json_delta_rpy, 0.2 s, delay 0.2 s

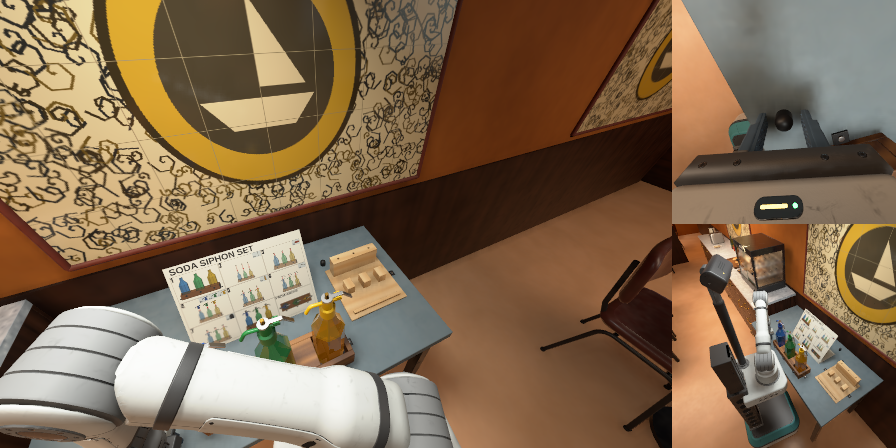R 204 480 756, 1 1 -100, 99 -11 0, 45. Base. Camera 5 127 1578, 73 -21 -65, -28 -96 0

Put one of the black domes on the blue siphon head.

{"arm": {"grip": 0.13}}
